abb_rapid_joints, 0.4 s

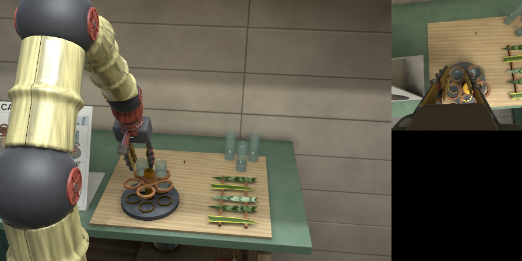R joints 22 -1 32 103 -3 23 6, 569 -222 986, 34 -16 -92, -43 -90 0, 40. Torso joints 179. Camera -454 -66 1665, 83 -26 -49, -29 -96 1
MoveAbsJ [21.9,-0.5,31.7,103.2,-3.2,23.1,6.3], vmax, fine, tool0;
g_MoveTo 40.1;
Set_torso [179.2];

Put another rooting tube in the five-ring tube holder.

MoveAbsJ [23.9,-1.2,29.1,101.4,-1.1,28.2,2.5], vmax, fine, tool0;
g_MoveTo 53.1;
